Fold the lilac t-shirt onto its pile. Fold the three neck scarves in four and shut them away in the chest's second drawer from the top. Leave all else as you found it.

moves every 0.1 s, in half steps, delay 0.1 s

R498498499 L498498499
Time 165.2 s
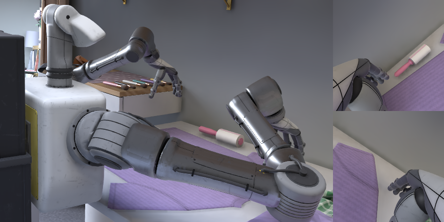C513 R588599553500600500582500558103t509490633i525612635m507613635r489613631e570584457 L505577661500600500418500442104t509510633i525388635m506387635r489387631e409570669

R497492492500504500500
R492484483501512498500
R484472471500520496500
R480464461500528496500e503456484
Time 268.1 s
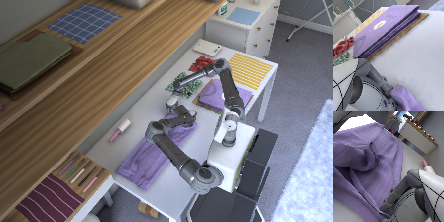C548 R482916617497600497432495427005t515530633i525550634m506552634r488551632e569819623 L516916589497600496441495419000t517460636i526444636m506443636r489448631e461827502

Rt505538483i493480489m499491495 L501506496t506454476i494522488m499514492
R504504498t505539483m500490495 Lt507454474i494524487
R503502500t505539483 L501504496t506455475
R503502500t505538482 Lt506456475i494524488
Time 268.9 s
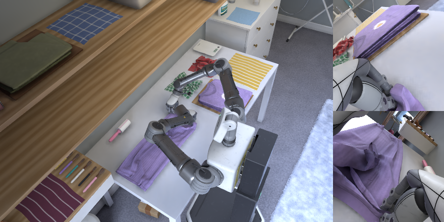C548 R483916617497600496432495427000t516534633i525550634m508550634r488551631e570819623 L516916589497600496441495419000t517456635i525443636m509443636r489448631e461827502

Rt505540481 Lt506456475
Rt505540481 Lt506456475
Rt505540481m500489494 Lt506456475
Rt505540481 Lt506456475
R501500498t505540481 L502498497t506456475
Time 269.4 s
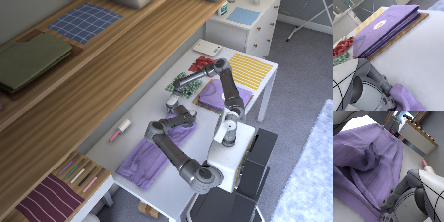C548 R483916617497600496432495427000t516535633i525551634m505550634r488551632e570819623 L516916589497600496441495419000t517456635i525443636m509443636r489448631e461827502

R501488498501500498500t505540481 L502488497501500498500t506456475
R501474496502500497500t505540481 L504474498504500498500t506456475
R498456493505498496500t505540481 L505456496505500496500t506456475
R498444493505498496500t505540481 L505446496505500496500t506456475
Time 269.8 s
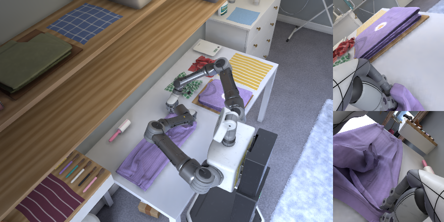C548 R483914617498600497432496427000t516535633i525551635m506551635r488551632e571817623 L517913589497600497441496419000t517456635i525443636m509443636r489448631e460826502

R496442492502498497500t505540481e498470493 L505444494502500497500t506456475
R495444491501498498500t505539481 L501444493502500497500t506456475e495466491
R493444489501498498500t505539481 L497444490501500498500t506456475e494462488
R493444487t505539481 L497444488t506456475e494466488
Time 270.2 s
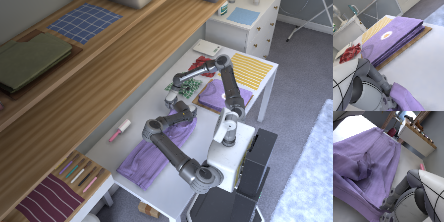C548 R482902616500600500433499426000t516535634i525551635m506551635r488551632e572810621 L517902589500600500441500419000t517456635i525443636m509444636r489448631e458819499

R494444485t505539481 L498444486t506456475e496468489
R494444485500498500500t505539481 L495446486t506456475e495466486
R493444487t505539481 L497446488t506456475
R494444485t505539481 L495444486t506456475
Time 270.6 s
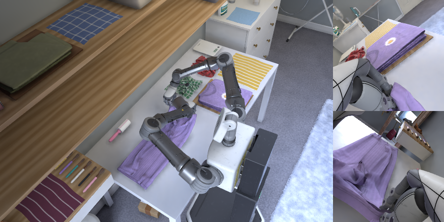C548 R480890613500600500434500425000t516535634i525551634m506551635r488551632e573805620 L516890587500600500441500419000t517456635i525443636m509444636r489448631e457810495

R492446484501498498500t505539481 L495446484t506456475
R492448481502498497500t505539481 L492448481501500498500t506456475
R487448477504498498500t505539481 L490448477502500497500t506456475
R485448473504498498500t505539481e483474489 L487450475504500495500t506456475e482476468
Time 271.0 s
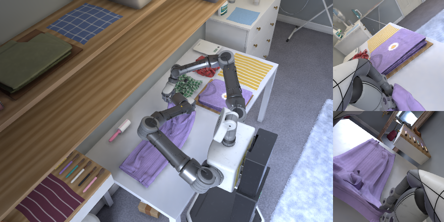C548 R479878611501600501434501424000t516535634i525551634m506551635r488551632e574800619 L515878584500600501441501419000t517456635i525443636m509444636r489448631e454804491

R485450473504498495500t505539481 L487450475505500496500t506456475e482476468
R487450475504500495500t505539481 L488450473504500495500t506456475
R487450475505500496500t505539481 L488450473504500495500t506456475
R488454476505498496500t505539481 L488454476502500497500t506456475
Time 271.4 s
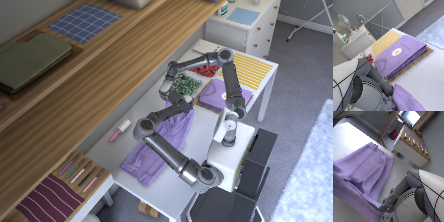C548 R475867606503600504435505424000t516535634i525551634m506551635r488551632e572794616 L512867579503600504441506419000t517456635i525443636m509444636r489448631e450798483

R490462480502498497500t505539481 L490464480502500497500t506456475
R494472485t505539481 L494476485t506456475
R496486492501500498500t505539481 L499488492t506456475
Rt505539481 Lt506456475
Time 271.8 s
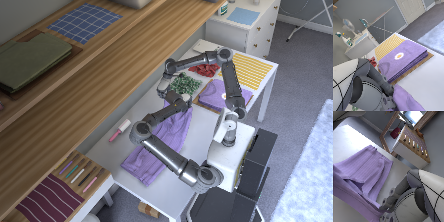C548 R473859602505600506436508424000t516535634i525551634m506551635r488551632e570791615 L509859575506600507441509419000t517456635i525443636m509444636r489448631e447796477

Rt505539481 Lt506456475
Rt505539481 Lt506456475
Rt505539481 Lt506456475
Rt505539481 Lt506456475
Rt505539481 Lt506456475
Rt505539481 Lt506456475
Rt505539481 Lt506456475
Rt505539481 Lt506456475
Rt505539481 Lt506456475
R497496490t505539481 L497496490t506456475
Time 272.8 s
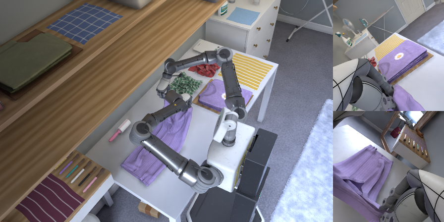C548 R473859602506600506436509424000t516535634i525551634m506551635r488551632e569791615 L509859575506600506441508419000t517456635i525443636m509444636r489448631e447796477

R489494481501500498500t505539481 L489494481501500498500t506456475
R479492468504500498500t505539481 L479492468504500498500t506456475e480500467
R469490455505500496500t505539481 L469492455505500496500t506456475e472502451
R464488449505500496500t505539481e451482482 L464490449504500495500t506456475e466508443
